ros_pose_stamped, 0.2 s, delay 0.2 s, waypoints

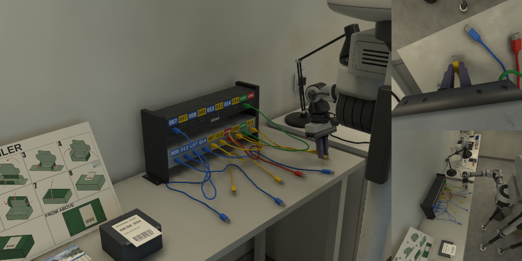R 562 -369 795, -20 2 -98, 12 99 0, 13. Camera -183 848 1457, 71 -60 -38, -65 -76 -3
pose: {position: {x: 0.5619, y: -0.3691, z: 0.7950}, orientation: {x: -0.062, y: -0.993, z: -0.005, w: 0.103}}
gripper: {position: 0.0129}

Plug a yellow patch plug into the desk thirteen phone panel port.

pose: {position: {x: 0.5650, y: -0.3630, z: 0.8476}, orientation: {x: -0.062, y: -0.993, z: -0.005, w: 0.103}}
gripper: {position: 0.0000}
